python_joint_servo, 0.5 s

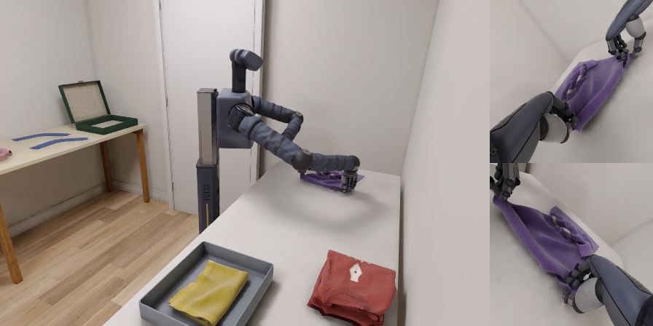R joints 63 32 -77 66 100 -50 -51, 614 -120 24, 1 4 -100, 32 95 4, 13, tips 15 33 124, 21 60 125, 4 61 125, -12 55 122, -28 58 109. L joints 74 6 -113 115 35 -115 141, 407 21 51, 18 10 -98, -86 -47 -21, 0, tips 16 -50 120, 21 -56 126, 4 -52 124, -13 -49 122, -28 -51 109. Torso joints 707. Base. Camera 109 -1624 742, -1 93 -36, 100 2 2
right.servo_j([1.102, 0.560, -1.350, 1.160, 1.752, -0.881, -0.895])
right.gripper.move(0.013)
right.move_thumb(0.015, 0.033, 0.124)
right.move_index(0.021, 0.060, 0.125)
right.move_middle(0.004, 0.061, 0.125)
right.move_ring(-0.012, 0.055, 0.122)
right.move_little(-0.028, 0.058, 0.109)
left.servo_j([1.283, 0.111, -1.970, 1.999, 0.604, -2.011, 2.452])
left.gripper.move(0.000)
left.move_thumb(0.016, -0.050, 0.120)
left.move_index(0.021, -0.056, 0.126)
left.move_middle(0.004, -0.052, 0.124)
left.move_ring(-0.013, -0.049, 0.122)
left.move_little(-0.028, -0.051, 0.109)
torso.move(0.707)
base.move(0.000, 0.000, 0.000)

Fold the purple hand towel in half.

right.servo_j([1.097, 0.556, -1.345, 1.155, 1.757, -0.877, -0.903])
right.gripper.move(0.000)
right.move_thumb(0.015, 0.038, 0.124)
right.move_index(0.021, 0.052, 0.125)
right.move_middle(0.004, 0.052, 0.125)
right.move_ring(-0.012, 0.047, 0.122)
right.move_little(-0.027, 0.049, 0.109)
left.move_thumb(0.019, -0.068, 0.110)
left.move_index(0.020, -0.038, 0.118)
left.move_middle(0.004, -0.047, 0.122)
